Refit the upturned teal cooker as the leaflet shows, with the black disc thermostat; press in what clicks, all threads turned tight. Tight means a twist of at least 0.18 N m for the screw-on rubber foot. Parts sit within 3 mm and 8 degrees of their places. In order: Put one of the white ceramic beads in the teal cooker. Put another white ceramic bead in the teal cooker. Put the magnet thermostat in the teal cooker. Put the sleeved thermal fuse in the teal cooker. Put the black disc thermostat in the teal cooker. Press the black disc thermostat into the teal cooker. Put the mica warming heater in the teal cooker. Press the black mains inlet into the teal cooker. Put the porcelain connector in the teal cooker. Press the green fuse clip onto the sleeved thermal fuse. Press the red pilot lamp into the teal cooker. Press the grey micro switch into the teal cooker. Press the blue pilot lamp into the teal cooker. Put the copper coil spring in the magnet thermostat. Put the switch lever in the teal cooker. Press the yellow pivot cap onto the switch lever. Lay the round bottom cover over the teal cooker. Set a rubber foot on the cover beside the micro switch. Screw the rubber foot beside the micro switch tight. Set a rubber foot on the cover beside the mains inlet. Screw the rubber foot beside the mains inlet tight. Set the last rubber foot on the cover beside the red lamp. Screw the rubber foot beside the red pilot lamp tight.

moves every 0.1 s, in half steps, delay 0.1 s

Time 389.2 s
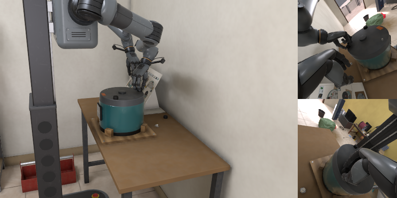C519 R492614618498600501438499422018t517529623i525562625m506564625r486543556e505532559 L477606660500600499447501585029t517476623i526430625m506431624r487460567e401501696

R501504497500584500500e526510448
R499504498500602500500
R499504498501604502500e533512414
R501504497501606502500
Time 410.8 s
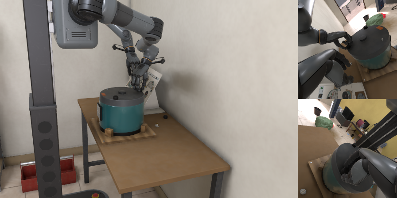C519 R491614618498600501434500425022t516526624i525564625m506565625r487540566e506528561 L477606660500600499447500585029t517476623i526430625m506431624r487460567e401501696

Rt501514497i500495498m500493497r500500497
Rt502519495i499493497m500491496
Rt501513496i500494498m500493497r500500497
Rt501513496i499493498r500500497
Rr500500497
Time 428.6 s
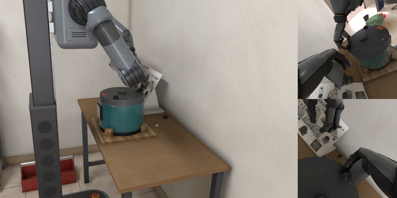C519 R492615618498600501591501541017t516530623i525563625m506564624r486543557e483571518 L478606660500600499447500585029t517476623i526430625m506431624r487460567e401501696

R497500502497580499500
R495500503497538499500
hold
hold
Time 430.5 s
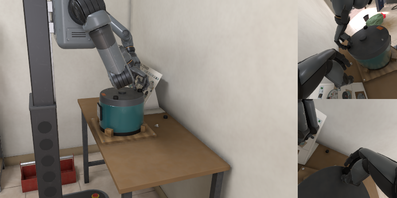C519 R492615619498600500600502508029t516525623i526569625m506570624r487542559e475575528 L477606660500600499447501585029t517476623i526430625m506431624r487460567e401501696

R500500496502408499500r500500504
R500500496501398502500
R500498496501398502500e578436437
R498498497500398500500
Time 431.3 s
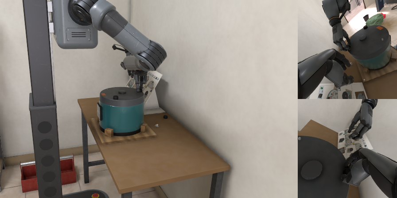C519 R490615618499600500493499600028t517525624i526569624m506569624r487541564e510542509 L477606660500600499447500585029t517476623i526430625m506431624r487460567e401501696

R503498498501428502500r500499501
R504498500498434501500r500499502
R506498501500438500500e521432562
R503498501500440500500
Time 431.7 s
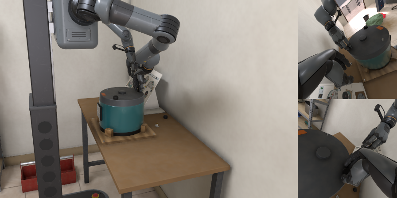C519 R491615618499600501444499583028t517525624i526569624m506569624r487540566e519522523 L477606660500600499447501585029t517476623i526430625m506431624r487460567e401500696

R497500499498438501500e492524529
R500498500498420501500
R502498499498404501500
R501498502500398500500
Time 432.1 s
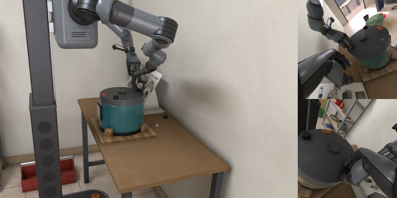C519 R491615618499600501411498546028t517525624i526569624m506569624r487540566e518526528 L477606659500600499447500585029t517476623i526430625m506431624r487460567e401500696

R502500503499396498500r500500501
R502500503499394498500e468502597
R501500502499396498500
R501498502499398498500
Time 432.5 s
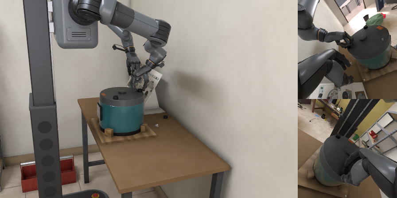C519 R491615618497600502405498470029t517524624i526569624m506569624r487540567e512530547 L478606660500600499447500585029t517476623i526430625m506431624r487460567e401500696

R501498502498406497500e464492569
R503500501498444497500t499501500
R503500501
R502500499501496497500
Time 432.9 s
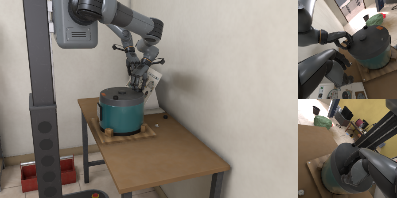C519 R491615618497600501434499425029t517524624i526569624m506569624r487540567e505529561 L477606660500600499447501585029t517476623i526430625m506431624r487460567e401500696

Rt500504500i500498500m500497500
R502500499t500505500i500496500m500496500
Rt501500500m500496500
Ri500496500m500495500
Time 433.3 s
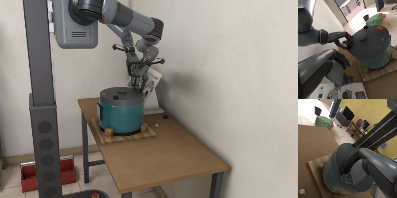C519 R491615618498600501434500425024t516526624i525567624m506566624r487540567e505529560 L478606660500600499447500585029t517476623i526430625m506431624r487460567e401500696

Ri500496500m500496500
Rt500501500i500498500m500499500
Rt501517496i500494498m500495498r500500498
Rt503531489i499488495m500489494r500500497
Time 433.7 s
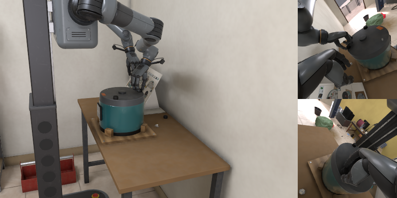C519 R491615618498600501434500425020t516526624i525563624m506562624r487540567e505529560 L477606660500600499447500585029t517476623i526430625m506431624r487460567e401500696

Rt505538484i499483494m500484492r500500497
Ri499483494r500500497
R499500498500510500500t505532487m500485493r500500497
R498500497500548500500t506534486r500500497e517502475
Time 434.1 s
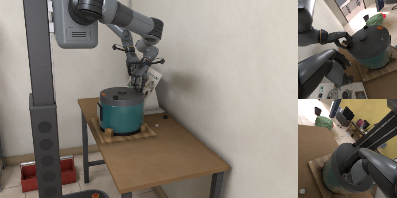C519 R491615619498600501433500425017t516529623i525563624m506561624r487540563e505529561 L477606660500600499447501585029t517476623i526430625m506431624r487460567e401500696

R498502497500586500500t506536484i499482493m500484492r500500497
R498502494501602502500t507536484r500500497e538506423
R498502494501604502500t507535485m500485493
R497502495501604502500i499483494r500501498
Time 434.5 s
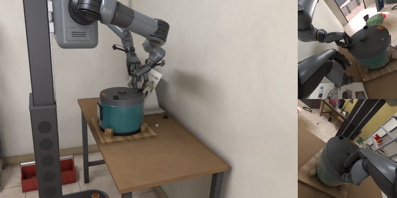C519 R491615619499600501402499478016t515529623i525562624m506561624r487540559e511529550 L478606660500600499447501585029t517476623i526430625m506431624r487460567e401500696

R496502493501604502500e529492405
R494502494500606500500t508533486i499484494m500486493r500501499
R494502494498602501500t508532487i499485494r500501499
R494502494499586503500t508531488i499486495m500486494r500501499
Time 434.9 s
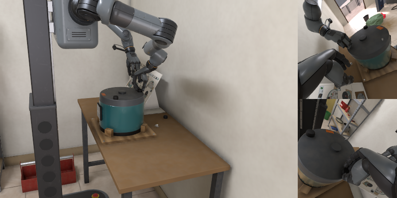C519 R491614619500600501421499562017t515529623i525562624m506562624r487541557e518526527 L478606660500600499447501585029t517476623i526430625m506431624r487460567e401501696

R492504495501572502500t507530488m500487494r500501499
R490504495501566502500
R488502496499566503500t507530489r500501500
R488502496499570503500
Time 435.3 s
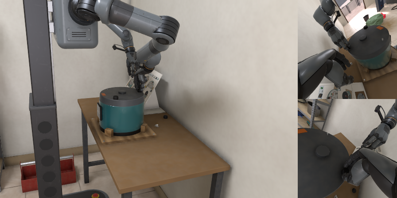C519 R491614619499600500463499593016t515529623i525562624m506562624r486542556e517529517 L478606660500600499447501585029t517476623i526430625m506431624r487460567e401501696

R489502498501576502500
R488502500501588502500
R488502500500598500500
R491502501500602500500t508527489i499487495
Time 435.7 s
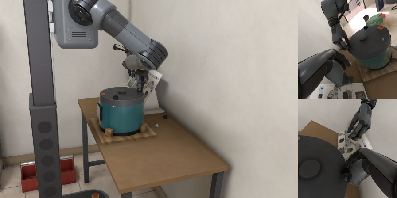C519 R492614618499600500518500598016t515530623i525562624m506563624r486543557e507547508 L478606660500600499447500585029t517476623i526430625m506431624r487460567e401500696

R492502503500604500500t508526490m500485493
R492502503500604500500e420574549
R495502503500604500500t508527489i499486495m500483492e424560566
R497502502500604500500t508529488i499485494m500482491
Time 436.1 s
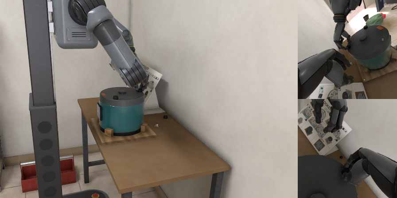C519 R492614619498600501587501549015t517532623i525561624m506565625r486543557e484570517 L478606660500600499447500585029t517476623i526430625m506431624r487460567e401501696

R497502499499594498500m500480491
R498502494499558498500t503527487i499488495m500477488
Rt500522490i499492497m500474487
Rt498518492i499491497
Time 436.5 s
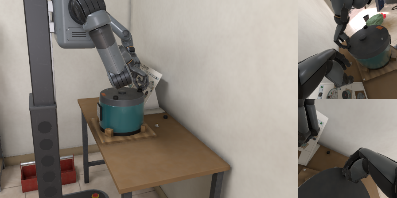C519 R492614620499600501600501507002t523542620i524554621m506566625r486543557e474575527 L477606661500600499447501585029t517476623i526430625m506431624r487460567e401500696

Rt498517493m500474488 L500496493
Rt498511496i500495498m500484494
Rt499504498i500499499m500496498
Rt500500499i500501500m500501500
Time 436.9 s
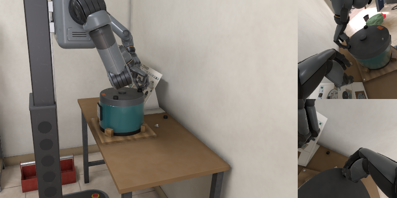C519 R492614620499600502600501507002t523542620i524554622m506567626r486543557e474575527 L478606660500600499447501585029t517476623i526430625m506431624r487460567e401501696

Rt500498500i500501500m500501500
Rt500497500i500501499m500500499
Rt500497500i500502499m500500499
Rt498491502i501506501m500503499r500499502
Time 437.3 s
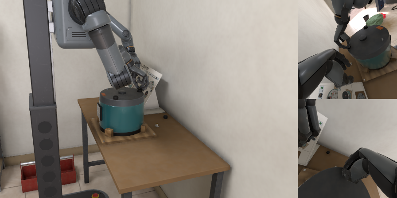C519 R492614620499600502600501507008t523539620i525557621m506570626r486543557e474575527 L478606660500600499447501585029t517476623i526430625m506431624r487460567e401501696

Rt496489503i501511503m500502499r500499505
R501504490t495489503i501513503m500501499r500499505
R501502494498502501500i501512502m500499499r500499505
R502496499t497495501i501506501m500497500r500499505 L500500500
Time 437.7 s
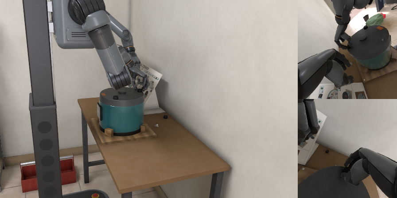C519 R492615618498600501600502506028t519527623i526571625m506572624r487541562e473575527 L478606659500600499447500585029t517476623i526430625m506431624r487460567e401501696

R501484502i500499500r500499504e508496502
R498472501i500496500
R498464501
R500464500r500500501
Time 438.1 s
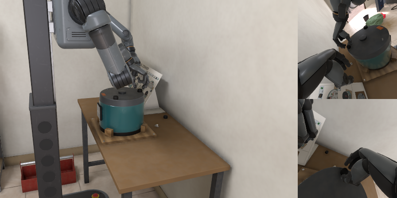C519 R492610618498600500600502505029t517525624i526570625m506569625r487540566e475574528 L478606660500600499447501585029t517476623i526430625m506431624r487460567e401500696

R499478498
R499496498499500498500
hold
hold
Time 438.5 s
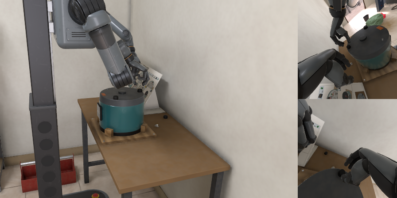C519 R492607618499600500600501505028t517525624i526570625m506569625r487541567e475574529 L478606660500600499447501585029t517476623i526430625m506431624r487460567e401501696

R506492506500492500500t500497500i500502500m500503500 L497482507
R512486511500484500500 L493462514
R520486516500476500500i500502500 L486446530
R525488520500468500500 L481436548
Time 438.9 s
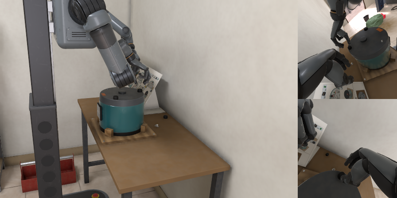C519 R493605620499600500599501514033t517522624i526571625m506572625r487541567e477574528 L476600662500600499447500585029t517476623i526430625m506431624r487460567e399498695

R527490523500464500500 L477442560500500500500
R530492524500464500500e541478490 L475456561
R531494525501464502500 L480474554
R531494525501464502500 L486488538
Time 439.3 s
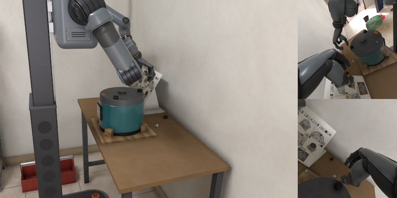C519 R500603625499600500592501540034t517522624i526572625m506572625r487541567e484570527 L471589675500600500447500585029t517476623i526430625m506431624r487460567e390491693

R531494525502464499500 L494496520
R530496524502464499500
R530496524501464502500
R530496524501464502500 L499500498
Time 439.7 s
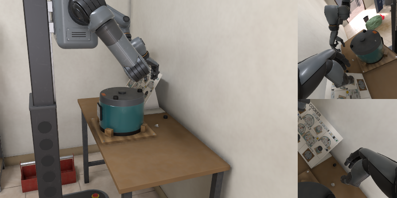C519 R507602632499600500575501567034t517522624i526572625m506572625r487541567e493564525 L470588679500600500447500585029t517476623i526430625m506431624r487460567e389490692

R530496524500462500500
R530498524500462500500e534468502
R530498524502464499500e534466504
R531498525503464501500
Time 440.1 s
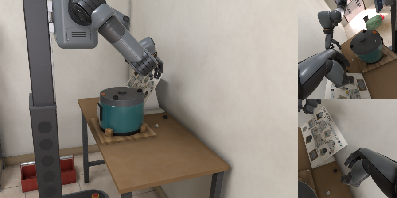C519 R514601637499600500552500585034t517522624i526572625m506572625r487541567e500557526 L470588679500600500447500585029t517476623i526430625m506431624r487460567e389490692

R531498525501464502500
R530496524500464500500
R530496524500464500500
R530498524500464500500
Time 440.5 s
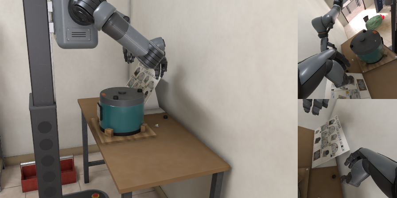C519 R520601643498600500526500596034t517522624i526572625m506572625r487541567e506549530 L470588679500600500447500585029t517476623i526430625m506431624r487460567e389490692

R530498524500464500500
R530498524500464500500
R531498525500462500500
R531498525502462499500
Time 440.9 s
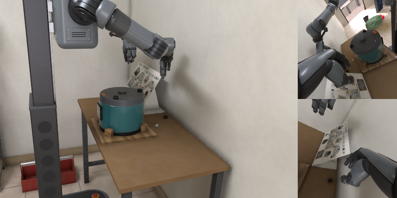C519 R527601648498600500498500600034t517522624i526572625m506572625r487541567e509541539 L470588679500600500447500585029t517476623i526430625m506431624r487460567e389490692

R530498524502466499500
R525498520500470500500
R520498516500474500500
R512498511500482500500
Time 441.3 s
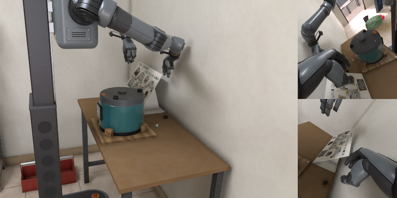C519 R532601653498600501477499597034t517522624i526572625m506572625r487541567e509537548 L470588679500600500447500585029t517476623i526430625m506431624r487460567e389490692

R506498506
R502500499500498500500
R499500498
hold
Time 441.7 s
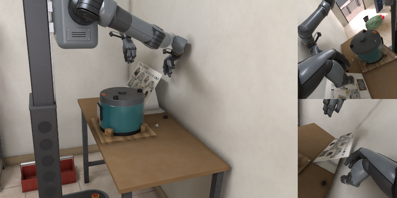C519 R533601654498600501471499596034t517522624i526572625m506572625r487541567e507535553 L470588679500600500447500585029t517476623i526430625m506431624r487460567e389490692

hold
R500504500 L500506500
R500514500e503512498 L500514500e500512500
R500526500e503524498 L500524500e499524498
